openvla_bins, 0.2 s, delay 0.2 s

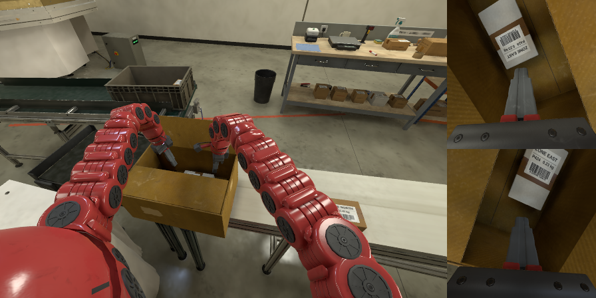R -39 91 792, -14 66 74, -10 -75 65, 0. L -229 66 836, 26 73 64, -55 65 -52, 0. Camera 792, 0 -71 -71

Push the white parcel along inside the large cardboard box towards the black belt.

127 120 120 128 128 128 0 129 120 120 128 128 128 0
